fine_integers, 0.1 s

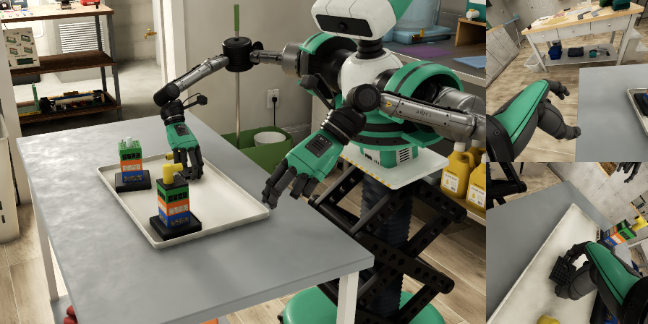R 507 -204 22, 0 0 -100, -9 100 0, 58, tips 15 10 124, 24 83 125, 6 83 125, -10 40 66, -22 39 60. L 510 346 209, 19 -36 -91, -89 -45 -1, 71, tips 15 -3 124, 24 -90 125, 6 -90 125, -10 -41 66, -21 -39 60. Base. Camera 962 1161 685, -38 -83 -41, -91 42 -1
50720,-20402,2184,1346,-31383,-7,5803,1519,1009,12449,2376,8292,12533,607,8331,12497,-986,4011,6631,-2157,3911,5994,50981,34626,20912,24540,-15086,5261,7128,1533,-342,12434,2392,-8987,12528,620,-8953,12504,-987,-4063,6641,-2149,-3876,5963,0,0,0

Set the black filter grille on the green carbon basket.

50719,-20403,2192,1345,-31383,-7,4986,1519,1406,12449,2376,7786,12533,607,7819,12497,-991,4060,6609,-2119,3842,5942,50979,34628,20911,24539,-15084,5260,7159,1543,-334,12436,2404,-9041,12524,627,-8995,12500,-991,-4067,6587,-2128,-3872,5966,0,-14,1
